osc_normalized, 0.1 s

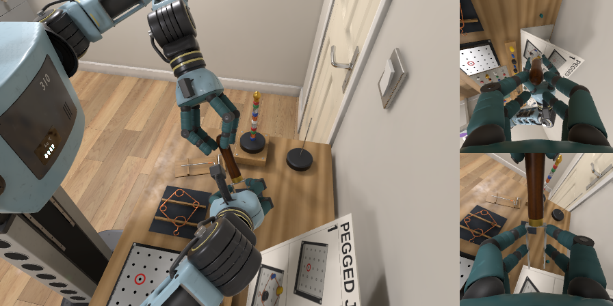R 486 -98 224, 15 78 -61, 92 12 37, 24, tips 18 -20 130, 19 20 130, -19 20 130, -19 -20 130. L 439 -38 310, 36 -61 -70, 87 -5 48, 21, tips 19 18 131, 19 -19 131, -19 -17 131, -19 18 131. Base. Camera 457 -400 699, 1 65 -76, 100 0 1

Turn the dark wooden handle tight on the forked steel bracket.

[0.000, 0.000, 0.000, 0.000, 0.000, 0.000, 0.83, 0.000, 0.000, 0.000, 0.000, 0.000, 0.000, 0.000, 0.000, 0.000, 0.000, 0.000, 0.000, -0.011, 0.004, -0.007, 0.065, -0.108, -0.123, 0.93, 0.000, -0.023, -0.009, 0.000, 0.035, -0.016, 0.000, 0.038, -0.016, 0.000, -0.036, -0.016, 0.000, 0.000, 0.000]
